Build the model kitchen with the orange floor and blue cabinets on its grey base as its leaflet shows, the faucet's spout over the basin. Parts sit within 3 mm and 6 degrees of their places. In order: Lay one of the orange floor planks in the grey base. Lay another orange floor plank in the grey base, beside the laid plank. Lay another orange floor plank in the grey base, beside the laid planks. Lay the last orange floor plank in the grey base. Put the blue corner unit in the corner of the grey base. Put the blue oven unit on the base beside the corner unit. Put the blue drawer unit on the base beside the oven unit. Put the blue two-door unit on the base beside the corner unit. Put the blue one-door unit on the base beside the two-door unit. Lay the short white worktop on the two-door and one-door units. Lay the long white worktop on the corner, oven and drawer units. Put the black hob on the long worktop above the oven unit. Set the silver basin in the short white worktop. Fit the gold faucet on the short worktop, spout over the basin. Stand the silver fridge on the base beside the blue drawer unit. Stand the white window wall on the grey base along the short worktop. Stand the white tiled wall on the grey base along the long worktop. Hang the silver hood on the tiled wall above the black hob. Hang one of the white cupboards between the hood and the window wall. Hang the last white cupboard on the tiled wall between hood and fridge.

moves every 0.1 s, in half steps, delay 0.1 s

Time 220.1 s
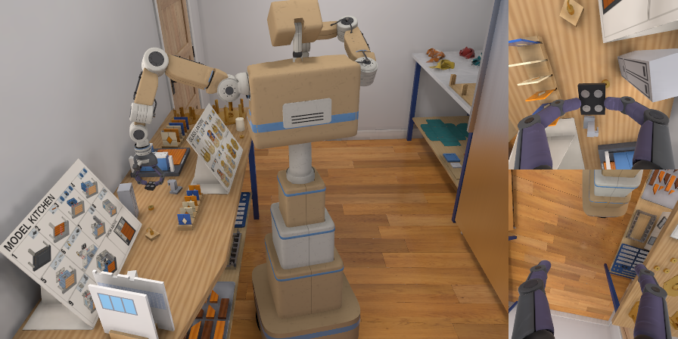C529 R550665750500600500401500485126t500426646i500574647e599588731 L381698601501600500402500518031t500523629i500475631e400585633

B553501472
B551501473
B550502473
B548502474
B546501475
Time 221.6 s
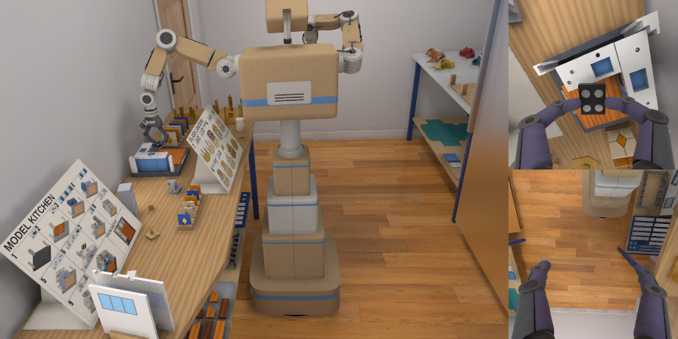C529 R567665805500600500400500508126t500426646i500574647e611588775 L369698699500600500408500540031t500524630i500476631e395585725

hold
hold
hold
hold
hold
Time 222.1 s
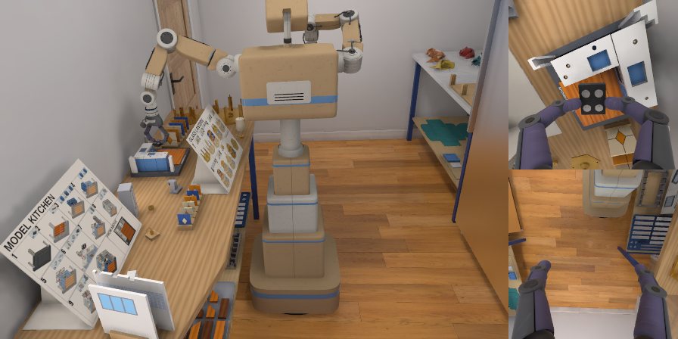C529 R568665806500600500400500509126t500426646i500574647e611588777 L369698701500600500409500541031t500524630i500476631e395586728

L478500502500490500500
L451504504500478500500
L424510505500464500500
L413510507500456503500
L427512508500462503500
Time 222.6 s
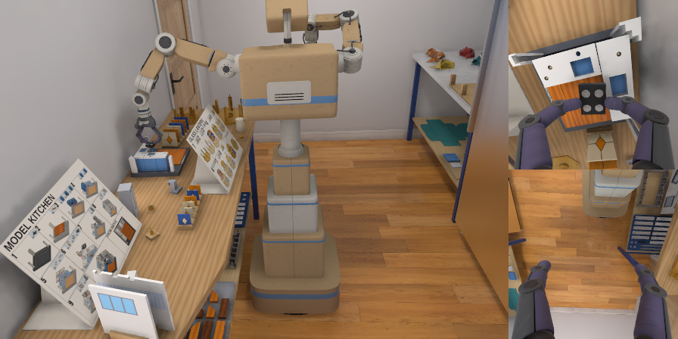C529 R568665807500600500400500509126t500426646i500574647e611588777 L357700702501600500403501523031t500524630i500476631e393589725

L451510504500474503500
L479506501
L494500498
hold
hold
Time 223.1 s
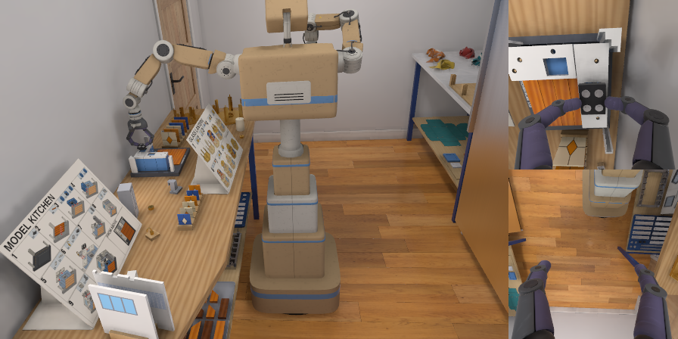C529 R568665807500600500400500509126t500426646i500574647e611588777 L348702704500600500400500508031t500524630i500476631e391596721

hold
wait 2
L501504498501500498500
L501510498504500495500
L501514498
L503512500
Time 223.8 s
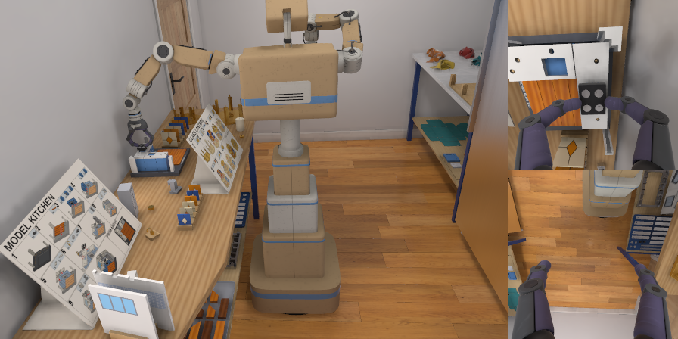C529 R568665807500600500400500509126t500426646i500574647e611588777 L348704704501600501400501508031t500524630i500476631e390598720

L501510498
L504508498
hold
L504500495
hold
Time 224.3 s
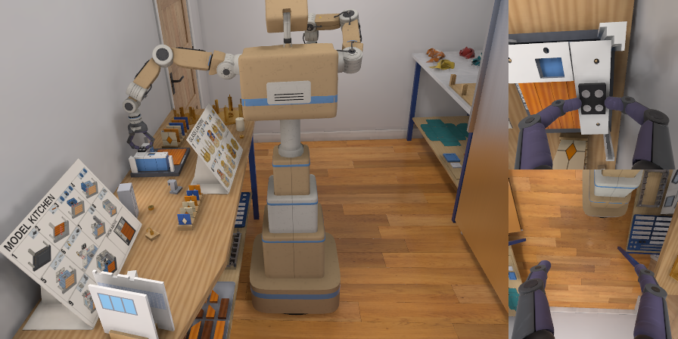C529 R568665807500600500400500509126t500426646i500574647e611588777 L348707704502600502400502508031t500524630i500476631e389600720

hold
hold
Lt500496498i500506498
Lt500501500i500501500
Lt500502500i500498500
Lt500505500i500495500
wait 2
Li500499500
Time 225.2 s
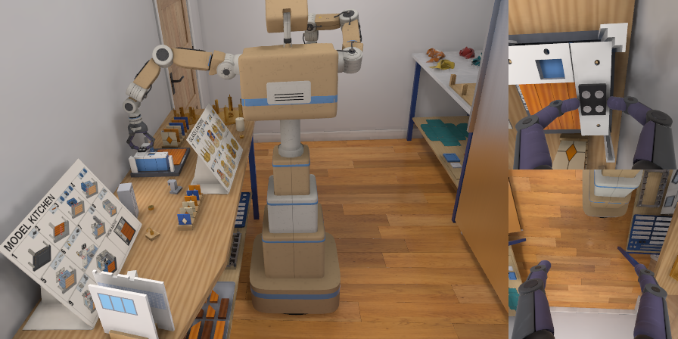C529 R568665807500600500400500509126t500426646i500574647e611588777 L348707703502600502400502508039t500528630i500473631e389600720

hold
L501490498
L501480498
L503472500500490500500t500503500i500497499
L503468505499470502500
L502470510497460503500
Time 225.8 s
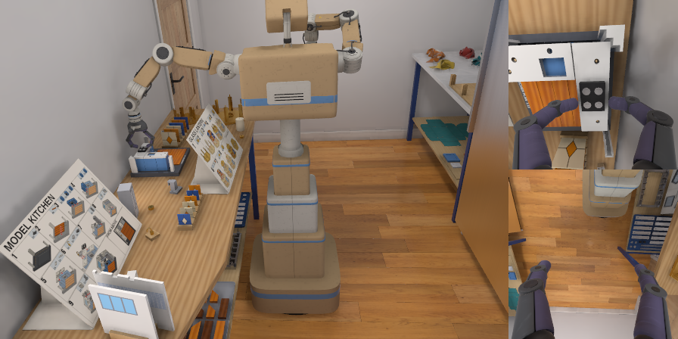C529 R568665807500600500400500509126t500426646i500574647e611588777 L348704704502600502400502506042t500530630i500471631e390598720

L504478514497462503500i500499500
L506486512499472502500
L505492507500486500500
hold
L501498498
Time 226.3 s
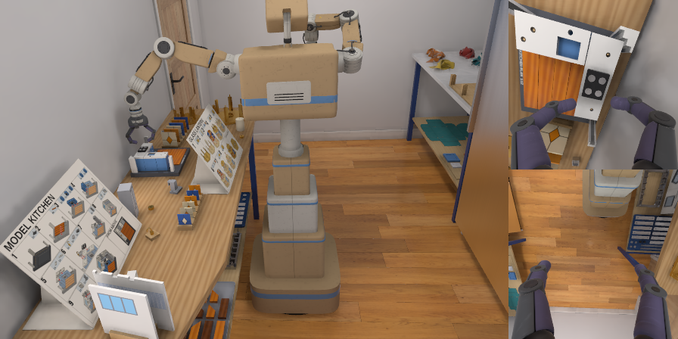C529 R568665807500600500400500509126t500426646i500574647e611588777 L348700707500600500402500479047t500532630i500469630e392592721

hold
B502500500
B509500500
B517500500
B526500500
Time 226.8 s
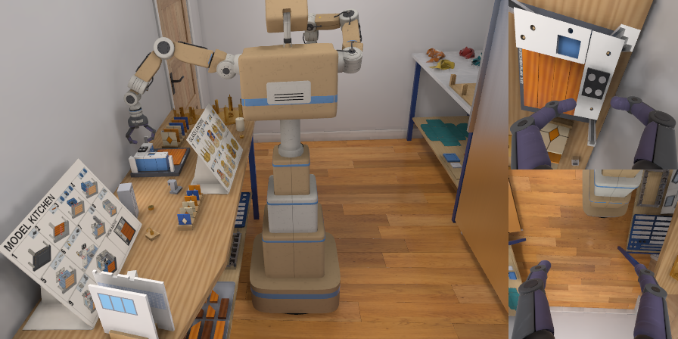C529 R568665807500600500400500509126t500426646i500574647e611588778 L348700708500600500402500479047t500532630i500469630e392592723

B533500500
B540500499
B544500499
B546500500
B546500500
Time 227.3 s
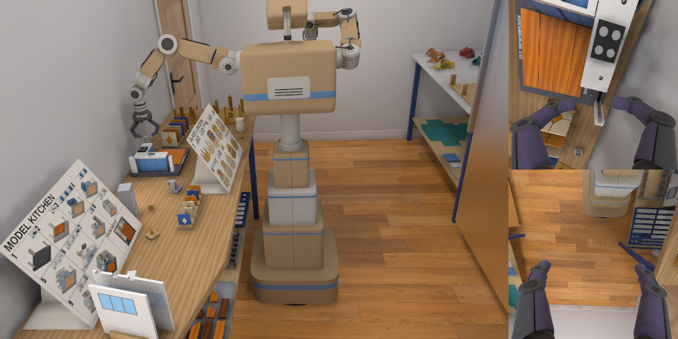C529 R570665826500600500400500509126t500426646i500574647e613588796 L350700726500600500402500479047t500532630i500469630e394592741

B544500500
B539500500
B534500500
B527500499
B518501499
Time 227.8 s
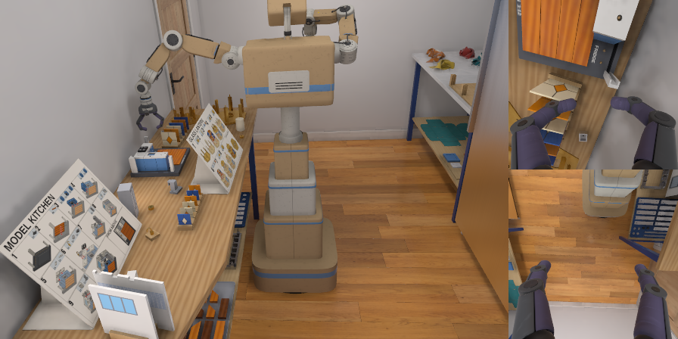C529 R571665847500600500400500509126t500426646i500574647e615588817 L352700748500600500402500479047t500532630i500469630e395592762

hold
hold
hold
hold
hold
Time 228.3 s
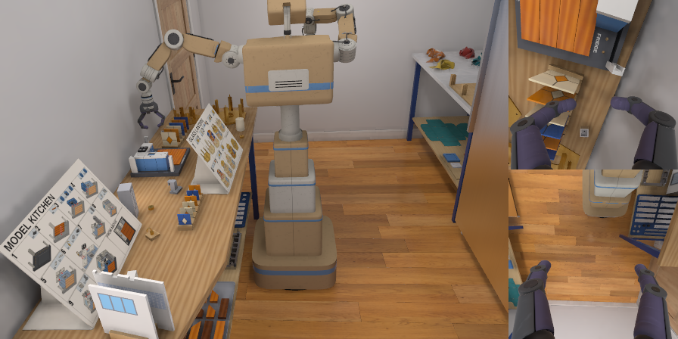C529 R572664851500600500400500509126t500426646i500574647e615588821 L352700752500600500402500479047t500532630i500469630e396592766

hold
hold
hold
hold
hold
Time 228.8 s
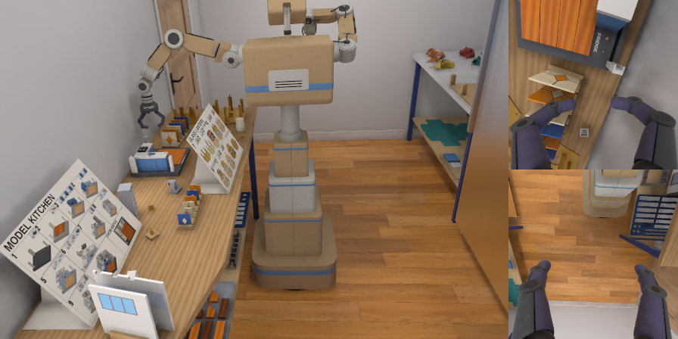C529 R572665852500600500400500509126t500426646i500574647e615588821 L352700752500600500402500479047t500532630i500469630e396592766

hold
L498498522500488500500
L494500549500474500500
L492504573500454500500
L492510586500438500500
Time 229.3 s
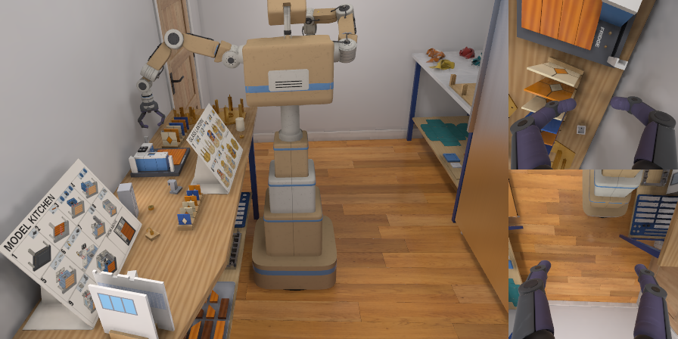C529 R572665851500600500400500509126t500426646i500574647e615588821 L351700757500600500404500471047t500532630i500469630e396592768

L494516590500428500500
L496518584500426500500
L501522575500428500500
L502526574502426501500
L504532572502426501500
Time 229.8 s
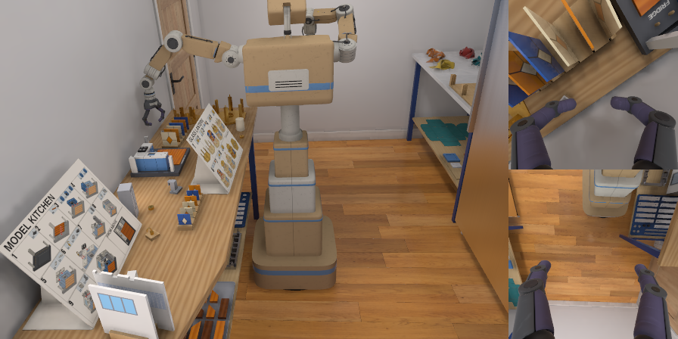C529 R572665851500600500400500509126t500426646i500574647e615588821 L349705779500600500439500421047t500532630i500469630e394596772

L504538575500426500500
L508546573499430502500
L512552571499436502500
L511546553502454501500
L509536530502470501500
